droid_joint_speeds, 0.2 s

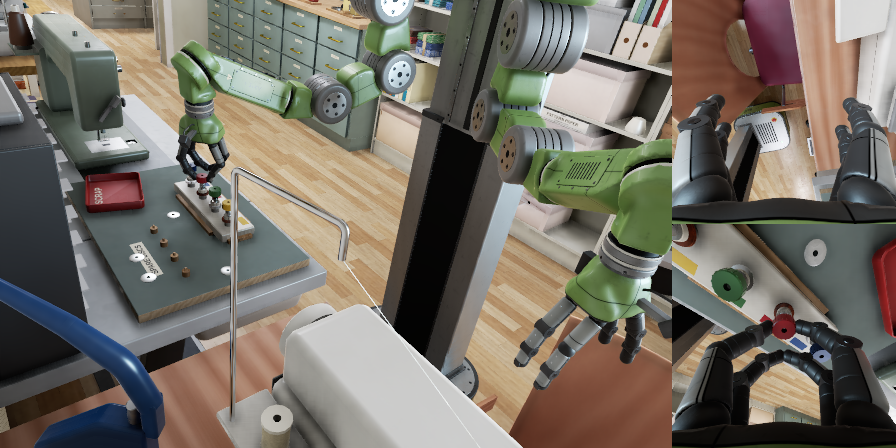R joints 12 -17 72 57 105 157 147, 453 -303 100, -10 -9 -99, 66 -75 0, 19, tips 19 -17 146, 18 18 146, -18 5 141, -18 -6 141. L joints 53 -17 94 39 114 155 -134, 333 526 181, 0 0 -100, 96 -28 0, 126, tips 18 74 147, 18 -74 147, -18 -74 147, -18 74 147. Torso joints 675. Base. Camera 904 660 625, -58 -63 -52, -78 61 12

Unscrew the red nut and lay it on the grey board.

[-0.03, -0.15, 0.08, 0.07, 0.43, -0.63, -1.49, 0.97, 0.001, -0.041, 0.029, 0.000, 0.048, 0.040, 0.000, 0.054, 0.049, 0.000, -0.054, 0.045, 0.00, 0.00, 0.00, 0.00, 0.00, 0.00, 0.00, 0.00, 0.000, 0.000, 0.000, 0.000, 0.000, 0.000, 0.000, 0.000, 0.000, 0.000, 0.000, 0.000, 0.000, 0.000, 0.000, 0.00]
